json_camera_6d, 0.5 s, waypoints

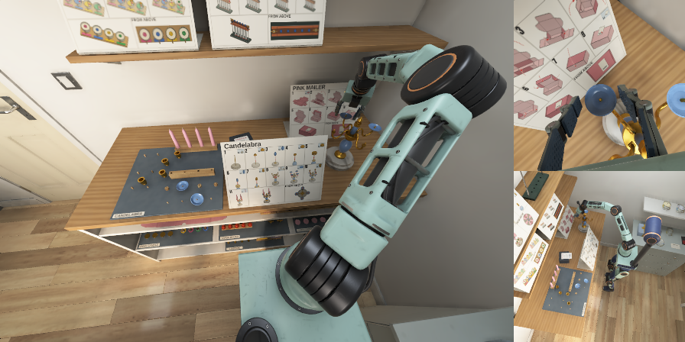R 432 -275 824, 20 22 95, 91 32 -27, 70. Base. Head -7 53. Camera 715, 0 -60 -80
{"arm": {"position": [0.432, -0.275, 0.824], "rotation": [0.367, -0.920, 0.139, 0.908, 0.322, -0.269], "gripper": 0.070}, "base": [0.000, 0.000, 0.000], "head": [-0.115, 0.922]}

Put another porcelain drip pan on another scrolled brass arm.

{"arm": {"position": [0.413, -0.283, 0.793], "rotation": [0.364, -0.920, 0.145, 0.908, 0.316, -0.276], "gripper": 0.076}, "base": [0.000, 0.000, 0.000], "head": [-0.115, 0.922]}
